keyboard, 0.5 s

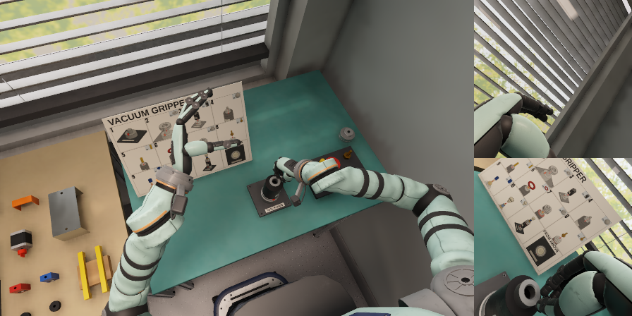R 165 791 332, 1 100 0, -59 0 81, 3, tips 13 30 105, 18 45 105, 3 47 105. L -10 414 280, 86 -12 49, 50 31 -81, 81, tips 13 10 103, 18 -89 104, 3 -89 105. Base. Camera 953, 4 90 44, 100 -4 0

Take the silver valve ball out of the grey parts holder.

R> a11 f1 s4 x3 thumb 0 -1 0 index 0 2 1
